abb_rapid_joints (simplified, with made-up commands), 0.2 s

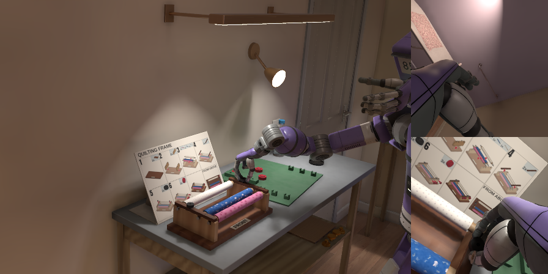R joints 71 23 -43 79 16 -100 68, 609 -213 122, 1 1 -100, 74 -68 -1, 19, tips 15 29 124, 24 64 125, 6 63 124, -10 41 58. L joints 34 123 24 132 -112 69 1, 407 301 590, 96 -27 0, -26 -93 28, 96, tips 15 12 123, 21 -106 124, 4 -106 125, -13 -107 122. Torso joints 515. Base. Camera 917 1402 805, -9 -95 -30, -100 8 4
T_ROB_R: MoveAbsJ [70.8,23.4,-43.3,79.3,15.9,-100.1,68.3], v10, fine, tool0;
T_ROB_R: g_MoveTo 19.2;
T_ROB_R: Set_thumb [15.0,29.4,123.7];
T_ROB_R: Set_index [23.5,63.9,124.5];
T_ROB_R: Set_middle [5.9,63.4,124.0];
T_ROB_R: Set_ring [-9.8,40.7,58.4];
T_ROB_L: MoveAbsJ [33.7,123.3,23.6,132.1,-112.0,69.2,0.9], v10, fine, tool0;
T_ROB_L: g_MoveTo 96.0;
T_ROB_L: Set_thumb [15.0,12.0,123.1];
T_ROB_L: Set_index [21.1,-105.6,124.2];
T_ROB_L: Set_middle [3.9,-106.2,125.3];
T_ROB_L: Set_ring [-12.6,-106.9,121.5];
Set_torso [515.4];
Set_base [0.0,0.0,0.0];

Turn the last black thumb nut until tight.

T_ROB_R: MoveAbsJ [75.8,13.2,-42.1,63.3,6.2,-111.6,87.0], v400, fine, tool0;
T_ROB_R: g_MoveTo 4.7;
T_ROB_R: Set_thumb [15.9,41.7,120.1];
T_ROB_R: Set_index [23.2,58.9,122.9];
T_ROB_R: Set_middle [6.3,60.0,122.8];
T_ROB_R: Set_ring [-9.8,41.4,57.1];
T_ROB_L: MoveAbsJ [33.6,123.3,23.7,132.1,-112.1,69.1,1.0], v10, fine, tool0;
